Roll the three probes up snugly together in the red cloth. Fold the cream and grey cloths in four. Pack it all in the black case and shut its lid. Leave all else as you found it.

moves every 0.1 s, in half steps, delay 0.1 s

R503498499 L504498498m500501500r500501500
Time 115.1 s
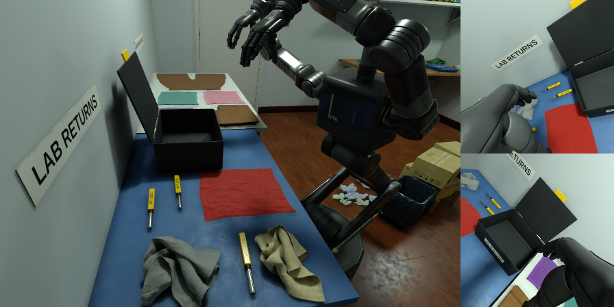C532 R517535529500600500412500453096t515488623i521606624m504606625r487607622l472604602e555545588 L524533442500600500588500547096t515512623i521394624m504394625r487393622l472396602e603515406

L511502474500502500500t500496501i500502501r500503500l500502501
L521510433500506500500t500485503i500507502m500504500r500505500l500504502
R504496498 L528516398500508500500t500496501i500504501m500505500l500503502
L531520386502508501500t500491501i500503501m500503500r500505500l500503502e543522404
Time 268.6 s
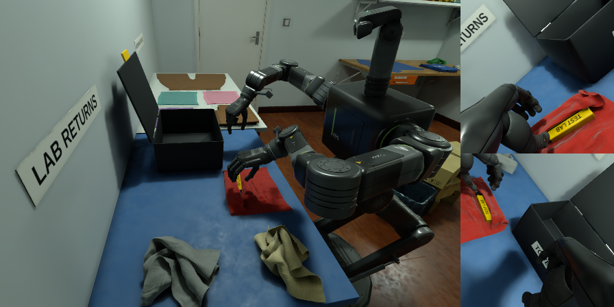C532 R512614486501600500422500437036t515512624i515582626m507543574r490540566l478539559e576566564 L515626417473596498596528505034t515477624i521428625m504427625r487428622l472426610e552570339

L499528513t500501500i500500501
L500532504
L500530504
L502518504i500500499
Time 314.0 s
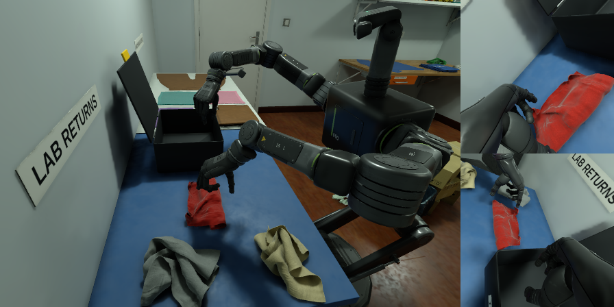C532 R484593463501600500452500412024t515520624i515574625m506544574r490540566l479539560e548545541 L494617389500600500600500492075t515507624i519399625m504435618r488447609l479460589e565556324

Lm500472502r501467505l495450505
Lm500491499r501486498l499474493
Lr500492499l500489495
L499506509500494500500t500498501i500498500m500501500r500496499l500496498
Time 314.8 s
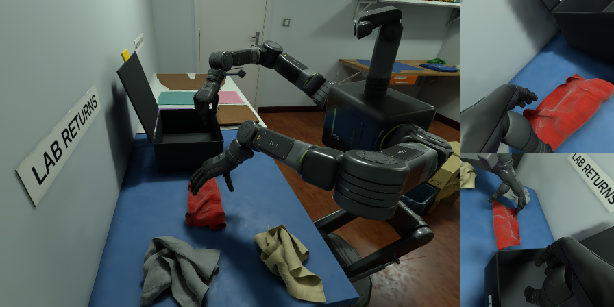C532 R484593463501600500452500412024t515520624i515574625m506544574r490540566l479539560e548545541 L493621395501600500600499503096t515509624i521398625m504396625r487396622l472398603e561558328

L491536550499474502500t500496501i500504501m500501500r500503500l500501501e459516562
L492534542499480502500t500492502i500505501m500502501l500502501e466512557
L496532526t500498500i501500500m500501500
L499528509t500495501i500501500m500503500r500501500l500501501
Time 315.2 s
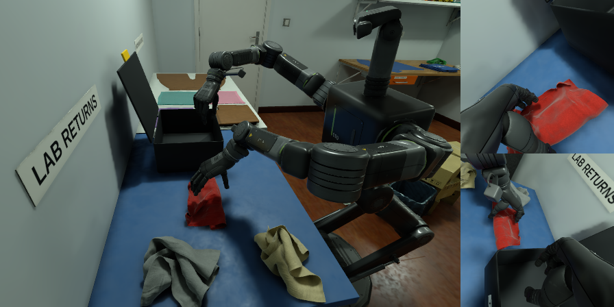C532 R484593464501600500452500412024t515520624i515574625m506544574r490540566l479539560e548544541 L491629405500600499598500518086t515502626i521403626m504399626r487399622l472400604e553561340

L502528504t500505499i500497499m500499500
L501524503t500498500i500502500m500501500
L502522501t500491501i500506501m500503500
L503518499t500485502i500508501m500505500
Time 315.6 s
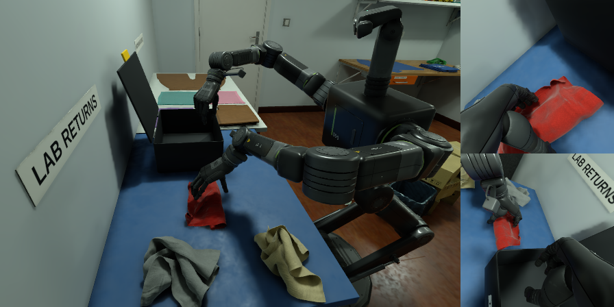C532 R484593463501600500452500412024t515520624i515574625m506544574r490540566l479539560e548544541 L490634406500600499598500518088t515504625i521402626m504400626r487400622l472401605e551564342

L503518499t500507498i500497499m500499500
L503514499t500512497
hold
Lt500504499
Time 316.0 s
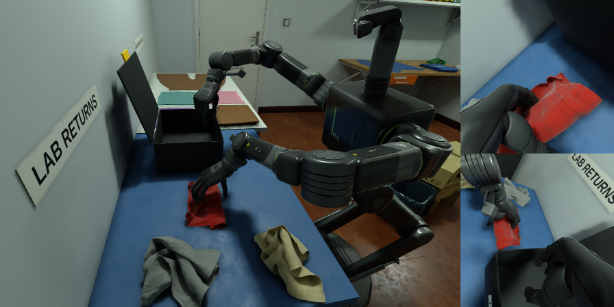C532 R484593463501600500452500412024t515520624i515574625m506544574r490540566l479539560e548544541 L491638406500600499598500518087t515503625i521402626m504401625r487400622l472402605e551567343

Li500499500
hold
L501498498
hold
Lt500499500r500504500l500501501
Lt500493501i500503501m500502500
Lt500498500i500502500r500501500
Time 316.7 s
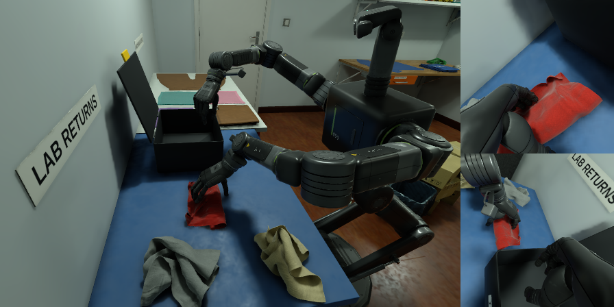C532 R484593464501600500452500412024t515520624i515574625m506544574r490540566l479539560e548544541 L490638406500600499598500518090t515505624i521401625m504401625r487401622l472402606e551567343

Lt500497500i500502500m500501500r500501500
Lt500490501i500505501m500503500r500504500l500503501
Lt499500500i500499500m500501500r500502500l500501500
Lt500496500i500502500m500502500r500504500l500503501
Lt500503499i500498499m500502500r500501500l500501501
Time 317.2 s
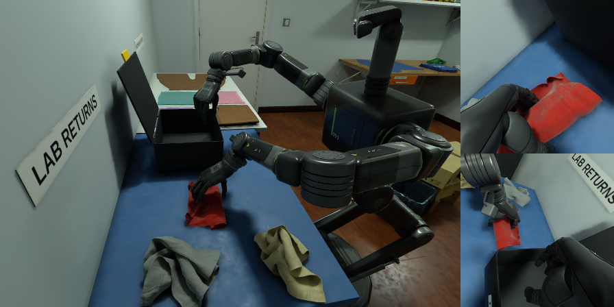C532 R484593464501600500452500412024t515520624i515574625m506544574r490540566l479539560e548544541 L490638406500600499598500518077t515497625i521405626m504404625r487405622l472405607e551567343

Lt500501499i500502499m500504500r500501500
Lt500499500i500501500m500501500r500502500l500502501
Lt500488501i500506501m500503500r500504500l500503501
Lt500501500i500501500m500501500r500499500l500499500
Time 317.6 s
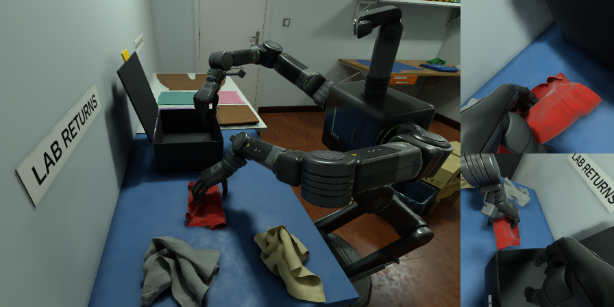C532 R484593463501600500452500412024t515520624i515574625m506544574r490540566l479539560e548544541 L490638406500600499598500518077t515498625i521406625m504406625r488407622l472406608e551567343

Lt500501500i500503500m500504500r500501500l500501500
Lt500503499
Lt500498500i500499500m500501500r500504500l500503501
Lt500489500i500504500m500502500r500504500
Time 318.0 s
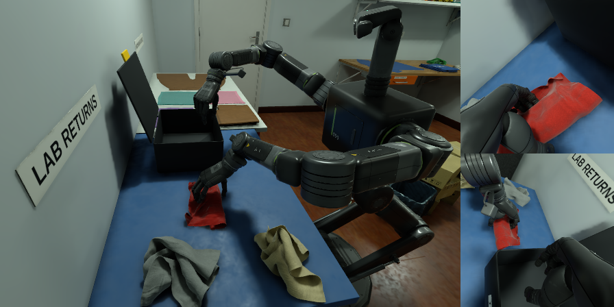C532 R484593463501600500452500412024t515520624i515574625m506544574r490540566l479539560e548544541 L490638406500600499598500518071t515496625i521409626m504410625r488409622l473411609e551567343

Lt500501500i500499500m500501500r500501500l500497499
Lt500494500i500503500m500503500r500503500l500500499
Lt501487499i500508500m500506500r500504500l500502500
Lt501481498i500511500m500507499l500502500
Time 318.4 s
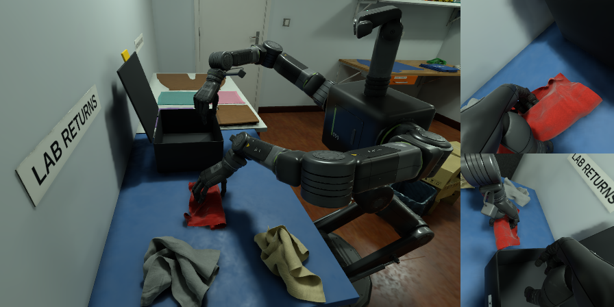C532 R484593463501600500452500412024t515520624i515574625m506544574r490540566l479539560e548544541 L490638406500600499598500518066t515491625i521410626m504411625r488412622l473412610e551567343

Lt501483497i500511499m500508499r500505500l499503499
Lt500489498m500507499r500507500l499503498
Lt500490498i500509499l499504498
Lt500492499i500507500r500506500
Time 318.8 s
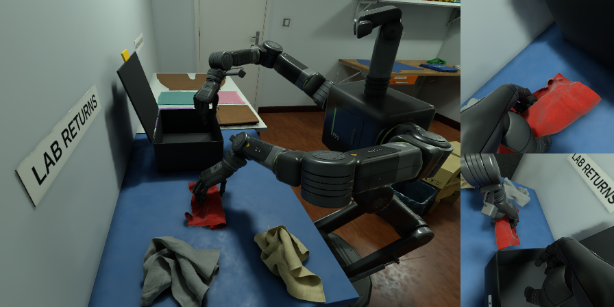C532 R484593463501600500452500412024t515520624i515574625m506544574r490540566l479539560e548544541 L490638406500600499598500518053t516484624i521416625m504417625r488418622l473419610e551567343

Lt500485498i500509500m500507500l500501500
Lt501480497i500511499m500507499
Lt500479497m500507499l500501500
Li500511499m500507499r500504500
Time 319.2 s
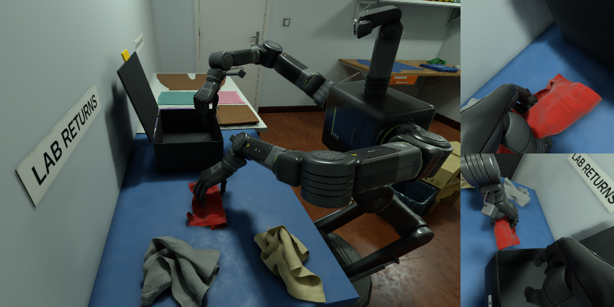C532 R484593463501600500452500412024t515520624i515574625m506544574r490540566l479539560e548544541 L490638406500600499598500518053t516486624i521418626m504419625r487420622l472421609e551567343

Lt500478496r500505500l500501500
Li500511499m500508499
Lr500503499
Lr500504499
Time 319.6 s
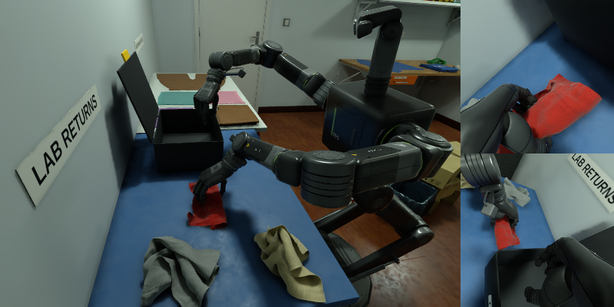C532 R484593464501600500452500412024t515520624i515574625m506544574r490540566l479539560e548544541 L490638406500600499598500518053t516487625i521418625m504419625r487420622l472422609e551567343

hold
Lr501503500
hold
hold
hold
hold
L502500497
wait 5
L501494498
L499490497
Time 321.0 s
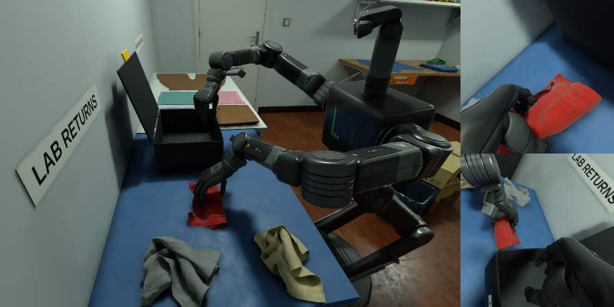C532 R484593464501600500452500412024t515520624i515574625m506544574r490540566l479539560e548544541 L490638406500600499598500518053t516487625i521418625m504419625r488420622l472423609e551567342

L499488497
L498486496
L497484498502498497500
L495482497503498490500
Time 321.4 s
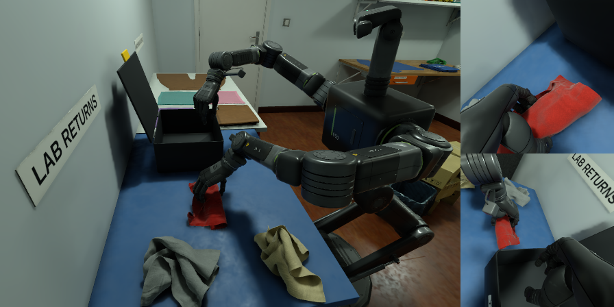C532 R484593463501600500452500412024t515520624i515574625m506544574r490540566l479539560e548544541 L490637405500600499598500518053t516487625i521418625m504419626r488420622l472423609e551566342

L494482499503500488500
L492482498503500488500
L492482498503500488500
L492482498503500488500e496490511
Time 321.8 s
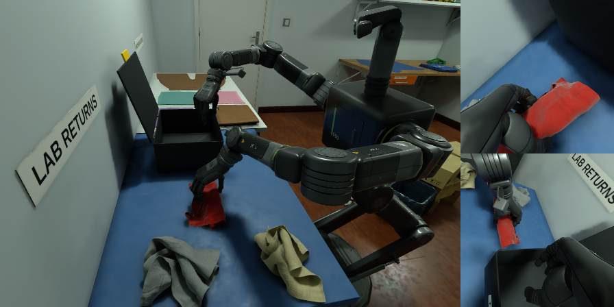C532 R484593463501600500452500412024t515520624i515574625m506544574r490540566l479539560e548544541 L489634405508600501598492519053t516487625i521418625m504419626r488420622l472423609e551565343

L490484497503500483500r500503499e494492515
L487486495503500479500e490498520
L484488495505500475500e487506525
L484488495505500475500e488506528
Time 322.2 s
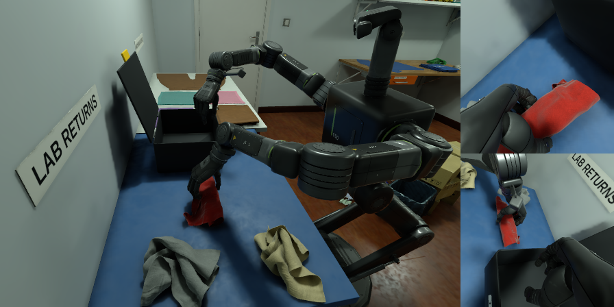C532 R484593464501600500452500412024t515520624i515574625m506544574r490540566l479539560e548545541 L487631405520598503596480519053t516487625i521418625m504419626r488420622l472423609e550564346

L484488495504500477500
L484488495504500477500
L484488495505500475500
L486490496504500477500
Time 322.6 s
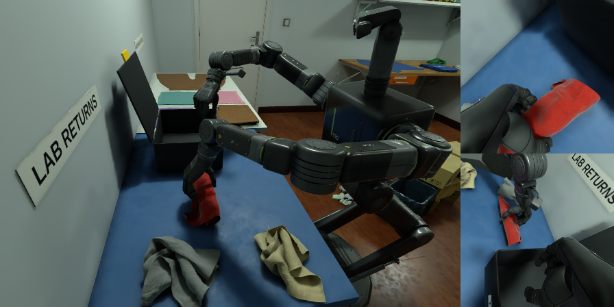C532 R484593463501600500452500412024t515520624i515574625m506544574r490540566l479539560e548544541 L484629404536593507591464518053t516487625i521418625m504419626r488420621l472423609e547565351

L492492498502502485500
hold
L504496498500500500500
Lr500503500
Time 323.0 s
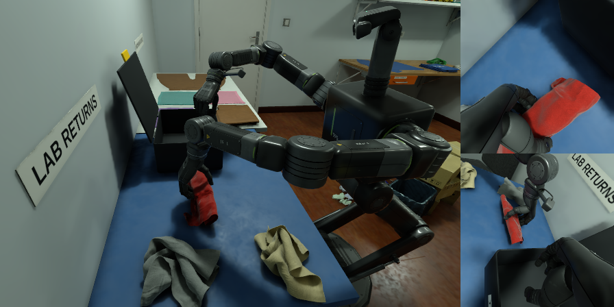C532 R484593464501600500452500412024t515520624i515574625m506544574r490540566l479539560e548545541 L482628404547588508587453516053t516487625i521418625m504419626r488420621l472423609e545567357

L501496498
hold
hold
hold
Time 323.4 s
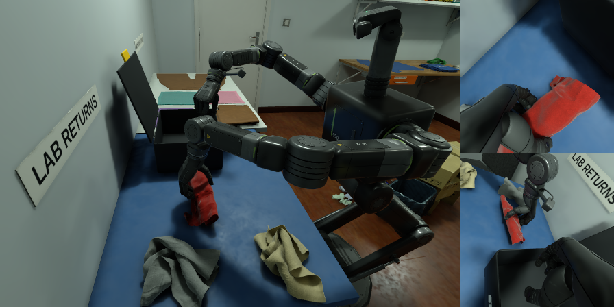C532 R484593463501600500452500412024t515520624i515574625m506544574r490540566l479539560e548544541 L482628404546588508587453517053t516486625i521418625m504419626r488420622l472423609e546567357

L490500497500500500500
L479504497501500498500
L470506496500500496500
L469506498500500496500
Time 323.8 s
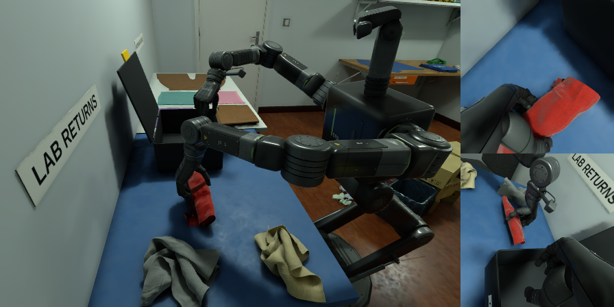C532 R484593463501600500452500412024t515520624i515574625m506544574r490540566l479539560e548544541 L479629404547588509586452516053t516486625i521418625m504419626r488420622l472423609e545568359

L472504497500500500500
L476506497500500504500
L477504496499500506500
L479504497499500506500
